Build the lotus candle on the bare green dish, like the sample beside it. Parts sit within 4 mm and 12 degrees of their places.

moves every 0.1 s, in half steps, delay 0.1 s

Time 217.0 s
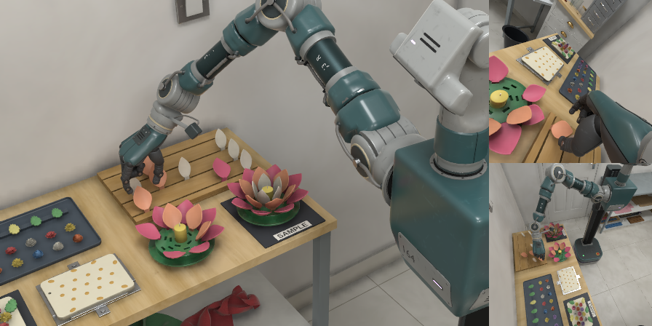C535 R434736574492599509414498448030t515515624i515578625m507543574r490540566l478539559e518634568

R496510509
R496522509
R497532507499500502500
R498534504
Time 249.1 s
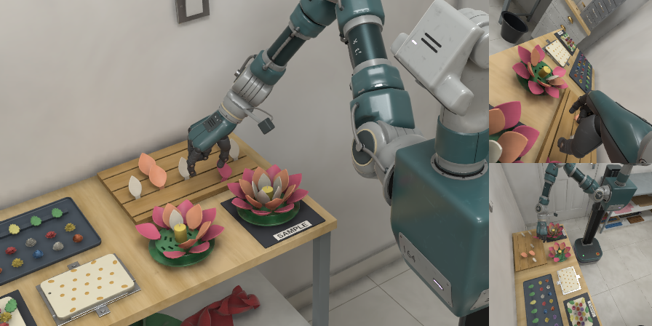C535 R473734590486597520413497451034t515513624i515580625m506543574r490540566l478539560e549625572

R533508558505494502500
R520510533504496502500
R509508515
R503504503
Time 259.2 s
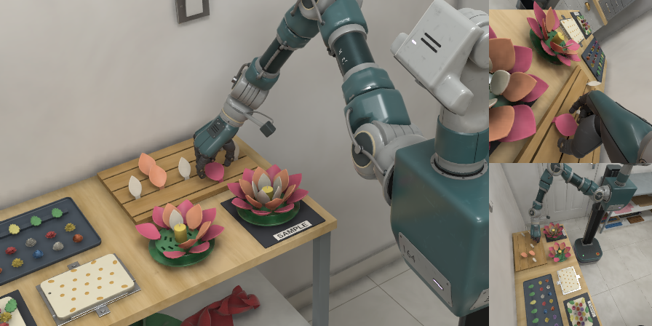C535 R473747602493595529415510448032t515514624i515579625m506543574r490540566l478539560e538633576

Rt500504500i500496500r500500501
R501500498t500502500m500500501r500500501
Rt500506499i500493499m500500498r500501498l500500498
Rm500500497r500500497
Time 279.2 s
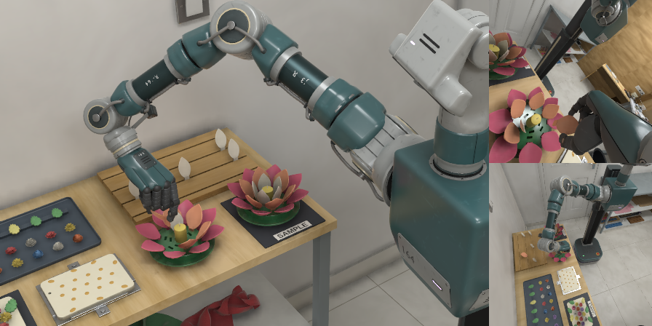C535 R449727537498599488580495440024t515520624i515572625m506545565r490542557l478541552e497638554

R503516499502500501500
R503528499503498499500
R501538498
R501542498502500501500
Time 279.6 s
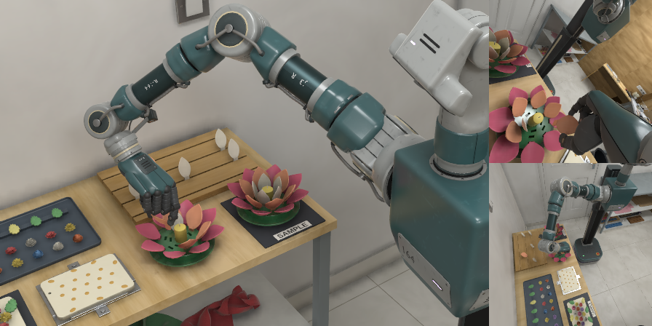C535 R448732537498599489581495441024t515520624i515572625m506545565r490542557l478541552e494641552

R503540499t499507499
R505532498
R503520499
R503508499
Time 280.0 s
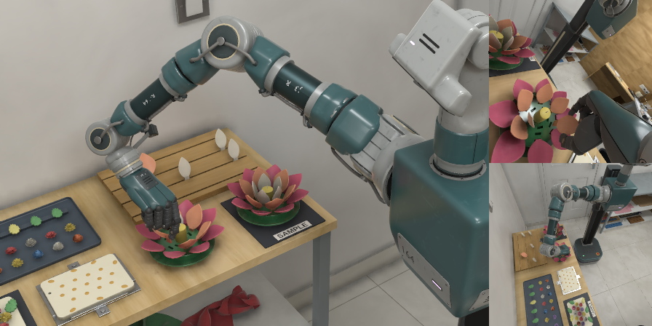C535 R448740537498599489580495441024t514520624i515573625m506545565r490542557l478541552e492645552

R503502499
hold
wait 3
R504500500
R506502501499500502500
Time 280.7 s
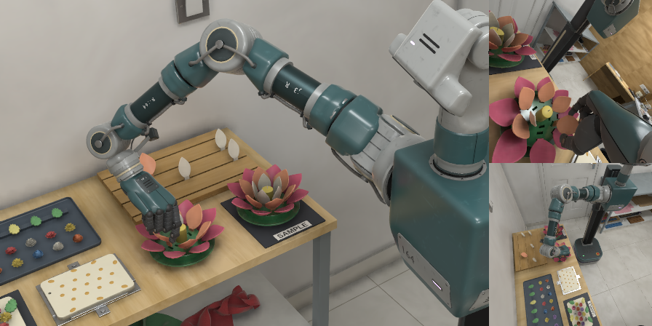C535 R448741537498599489580495441024t514520624i515573625m506545565r490542557l478541552e492646552

R506506501
R504510500
hold
hold
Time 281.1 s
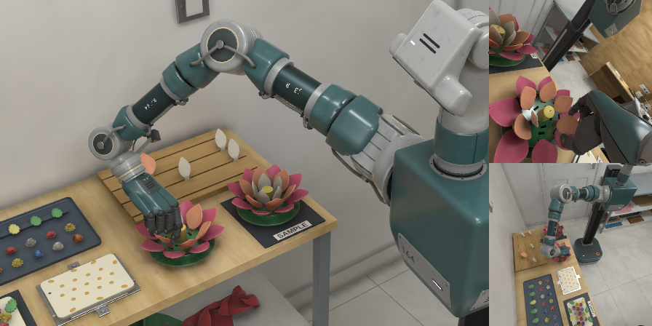C535 R449743537497599489580496441024t514520624i515573625m506545565r490542557l478541552e492646552

R503498497
Rt502507499
hold
hold
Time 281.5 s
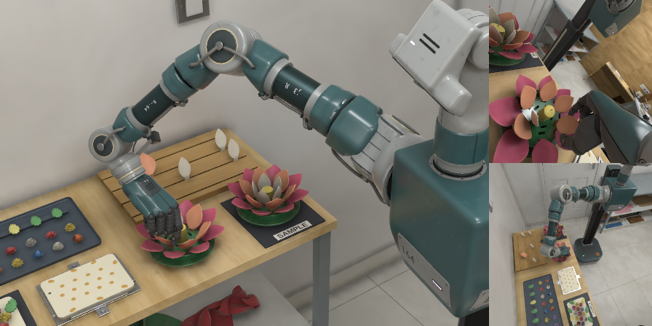C535 R449743537497599489580496441024t515520624i515572625m506545565r490542557l478541552e492646552

hold
R503500499
R503502499
hold
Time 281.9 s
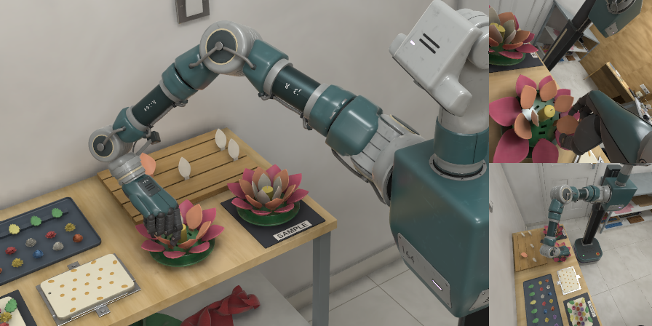C535 R448744537497599489580496441024t515520624i515572625m506545565r490542557l478541552e492647552

Rt500503500i501496500
Rt499500500i500499500
Rt500499500i500501500
Rt500499500i500502500
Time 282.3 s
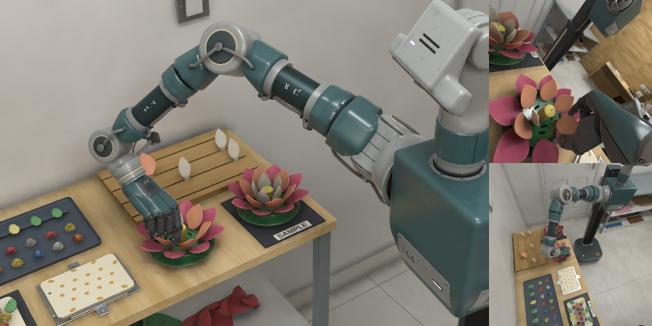C535 R448744537497599489580496441026t515518624i515573626m506545565r490542557l478541552e491647552

Rt501498500i500502500
Rt500498500i500502500
Ri500502500
Rm500499504r500499502l500499504
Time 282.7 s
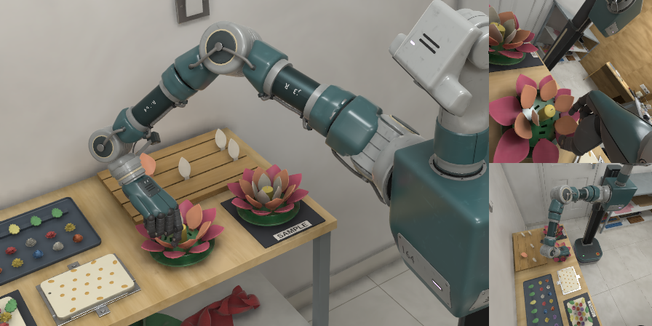C535 R448744537497599489580496441028t515517624i515576626m506545565r490542557l478541552e491647552

Rm500500506r500497504l500499503
Rm500500506r500498506l500500503
Rm500500505l500500502
Rr500501503
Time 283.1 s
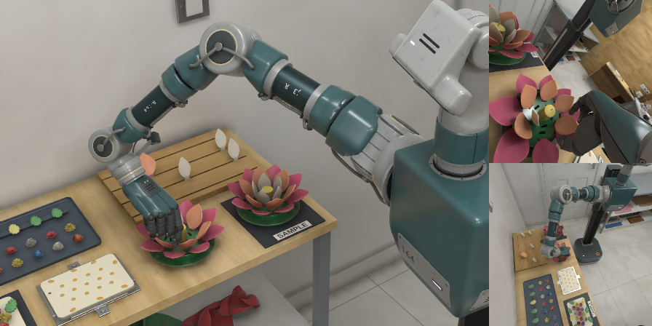C535 R448744537497599489580496441029t515516624i515577626m506544572r490540563l478541556e491647552

Rm500499502r500500502l500500502
Rr500500502
R504496500m500500501r500500502l501499503
R504490500
R503482499
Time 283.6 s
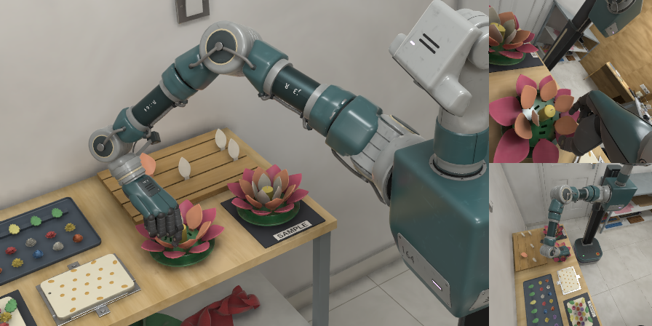C535 R449744537497599489580496441029t515516624i515577626m506544574r490540566l478540559e492647552

R503474497
R503466497
R504466502
R502470505499504502500
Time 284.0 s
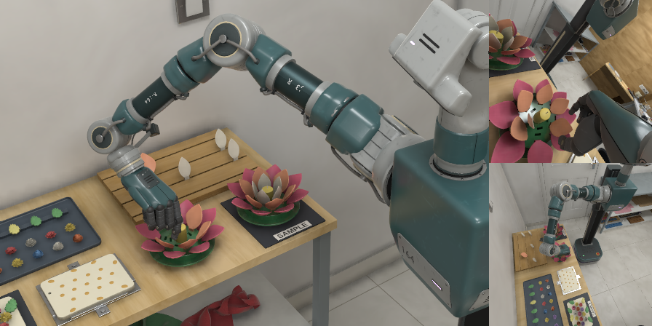C535 R449737537497599489580496441029t515516624i515577626m506544574r490540566l479539560e494643553

R500478515499514502500t500499500i500502500
R498488530499526502500
R493494550499540502500
R490498568498556504500t500499500
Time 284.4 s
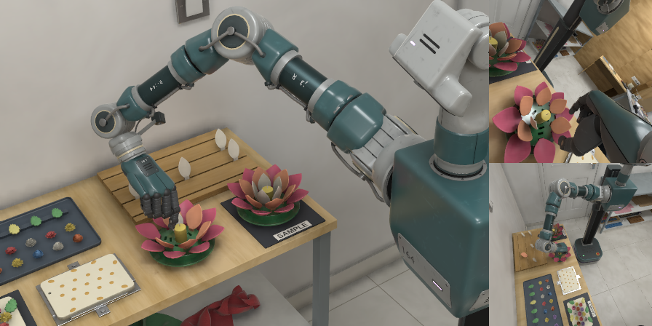C535 R447734544494599489568496427030t515516624i515578626m506544574r490540566l479539560e499643559

R489500580498566505500e541520546
R488500587498572505500
R485498588500574504500
R486498586502574505500
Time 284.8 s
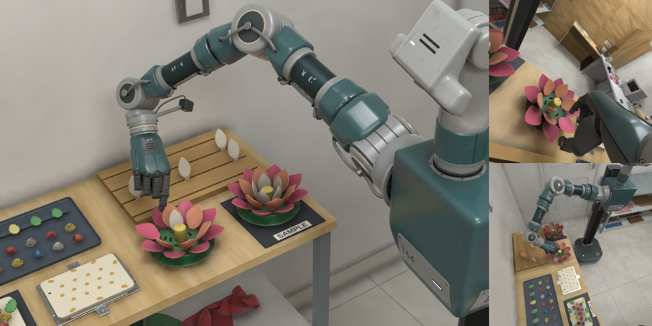C535 R443734563485599493522496402031t515515624i515578626m506544574r490540566l479539560e508646568

R486498586502574505500
R484498587502574505500
R484500587504574506500
R484500587504574506500
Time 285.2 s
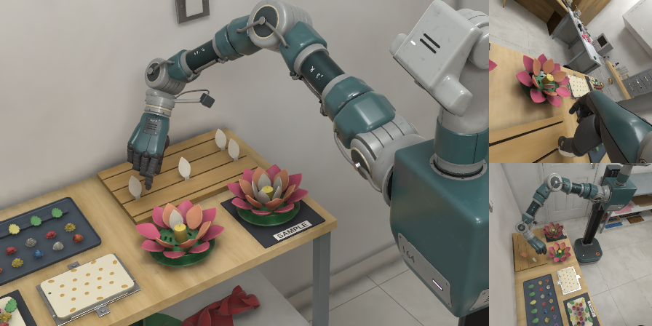C535 R439734583481598504466497406031t515515624i515578626m506544574r490540566l479539560e516645572

R484498585505572504500
R486498581505570504500
R486500571507560505500
R489504554505548502500
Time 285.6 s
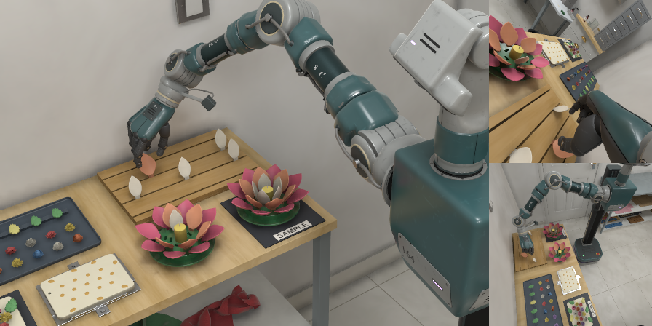C535 R436734601482597516424497435031t515515624i515578626m506544574r490540566l479539560e518643573

R491506535504532502500
R496508518502518501500
R499506506502508501500
hold
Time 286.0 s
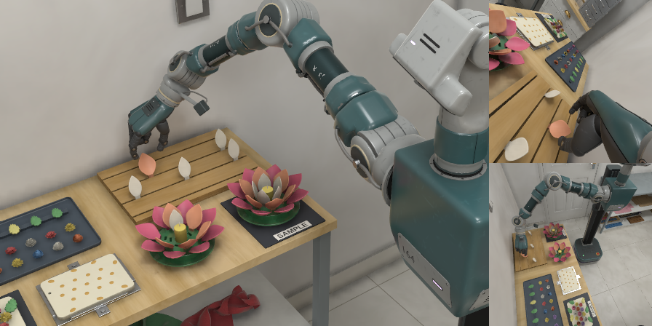C535 R434736607485597519415497448031t515515624i515578626m506544574r490540566l479539560e518644573

R503498497
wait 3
R503498499
R500498500
R498504504
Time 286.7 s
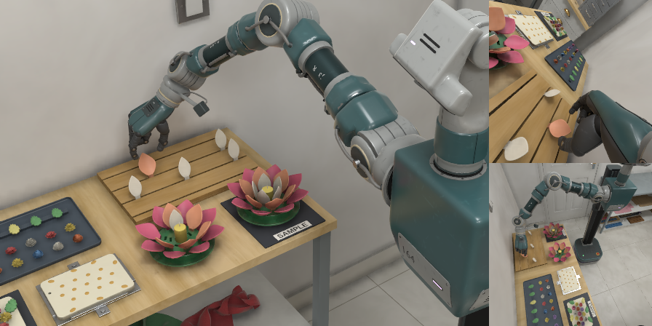C535 R434736607485597520415497448031t515515624i515578626m506544574r490540566l479539560e517645573

R496510509
R496522509498500499500
R497532507
R499532502
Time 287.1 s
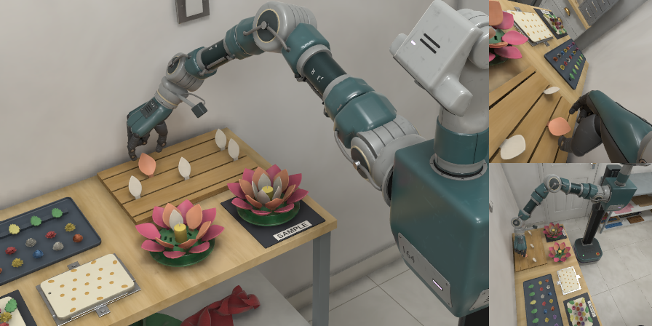C535 R433739609485597519415497448031t515515624i515578626m506544574r490540566l479539560e516648574

R501528498
R503518497
R503508497
hold
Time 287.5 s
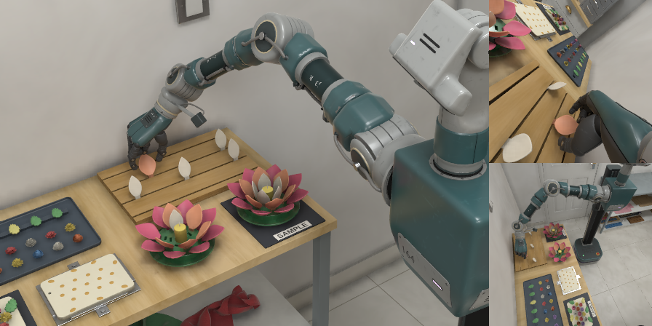C535 R432745610485597519414497448031t515515624i515578626m506544574r490540566l479539560e515654575

hold
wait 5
R506496496
hold
hold
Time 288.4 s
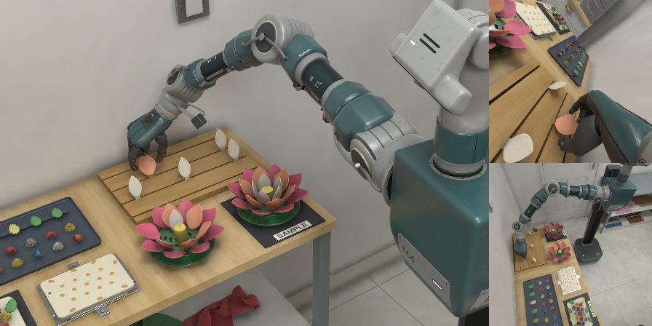C535 R433745610485597519414497448031t515515624i515578626m506544574r490540566l479539560e515654575

R503500497500498500500
hold
Rt500501500i500498500
R505498498i500499500
